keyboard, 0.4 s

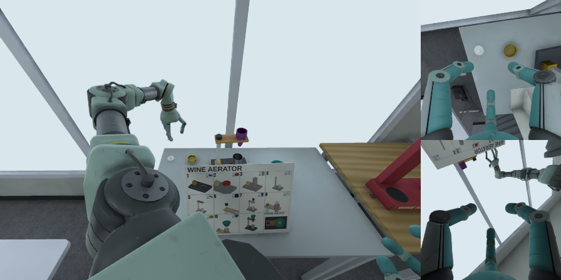R 305 302 84, -55 0 83, -51 -79 -34, 60, tips 0 -38 146, 33 19 146, -33 19 147. L -195 530 677, 1 100 1, 92 -1 40, 70, tips 0 43 147, 38 -22 147, -37 -21 147. Base. Head 56 40. Camera 693, 0 65 76, 100 0 0

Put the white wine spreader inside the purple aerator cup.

R> x1 L> a34 f15 w8 k1 q1
